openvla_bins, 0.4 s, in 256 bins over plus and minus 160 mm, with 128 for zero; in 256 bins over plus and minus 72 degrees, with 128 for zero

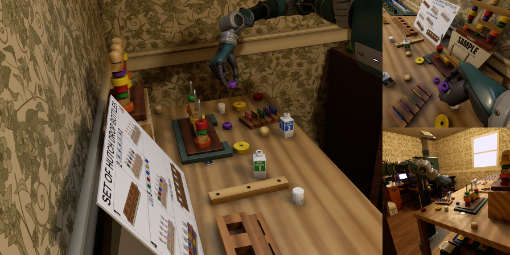R 135 -150 1232, 33 94 12, -78 34 -53, 16, tips 15 24 124, 15 66 125, 7 44 63, -10 42 56, -22 41 52. Base. Camera 572, -10 -89 -45

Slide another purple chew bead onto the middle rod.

59 123 72 128 128 128 2 128 128 128 128 128 128 128 128 128 128 129 127 128 128 128 128 128 128
